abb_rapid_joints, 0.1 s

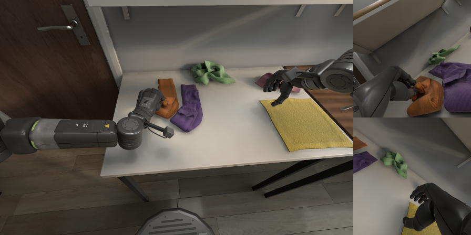R joints 83 81 -64 116 -115 66 -138, 511 -387 112, 8 0 -100, 99 -7 8, 52, tips 15 13 124, 21 80 125, 4 80 125, -13 81 122, -28 83 109. L joints 88 34 -103 116 -10 -66 98, 572 17 50, 62 -20 -75, -72 23 -66, 0, tips 16 -42 125, 25 -55 127, 3 -49 126, -13 -47 122, -28 -49 109. Torso joints 174. Base. Head -5 42. Camera 163 -9 466, 61 -6 -79, -9 -100 1
T_ROB_R: MoveAbsJ [83.2,80.9,-64.4,115.5,-115.2,66.3,-138.3], vmax, fine, tool0;
T_ROB_R: g_MoveTo 51.8;
T_ROB_R: Set_thumb [15.0,13.2,124.2];
T_ROB_R: Set_index [20.9,79.8,125.5];
T_ROB_R: Set_middle [4.2,80.3,124.9];
T_ROB_R: Set_ring [-12.5,80.7,121.7];
T_ROB_R: Set_little [-27.7,83.0,109.0];
T_ROB_L: MoveAbsJ [88.3,33.6,-102.6,116.2,-10.2,-66.0,98.5], vmax, fine, tool0;
T_ROB_L: g_MoveTo 0.0;
T_ROB_L: Set_thumb [16.4,-41.7,125.1];
T_ROB_L: Set_index [24.6,-55.0,127.0];
T_ROB_L: Set_middle [2.7,-49.4,126.1];
T_ROB_L: Set_ring [-12.8,-47.2,121.7];
T_ROB_L: Set_little [-27.9,-48.9,109.4];
Set_torso [173.5];
Set_base [0.0,0.0,0.0];
Set_head [-5.0,41.9];

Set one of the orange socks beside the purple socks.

T_ROB_R: g_MoveTo 52.0;
T_ROB_R: Set_thumb [15.0,12.7,124.4];
T_ROB_R: Set_index [20.9,80.7,124.9];
T_ROB_R: Set_middle [4.2,81.0,125.1];
T_ROB_R: Set_ring [-12.5,80.4,121.5];
T_ROB_R: Set_little [-27.6,83.1,109.0];
T_ROB_L: MoveAbsJ [87.2,34.3,-102.9,116.9,-12.6,-65.8,99.2], vmax, fine, tool0;
T_ROB_L: Set_thumb [18.4,-73.6,108.8];
T_ROB_L: Set_index [19.6,-35.1,117.8];
T_ROB_L: Set_middle [4.8,-39.4,120.7];
T_ROB_L: Set_ring [-12.8,-47.6,121.7];
T_ROB_L: Set_little [-27.7,-49.4,109.4];
Set_base [0.0,0.1,0.0];
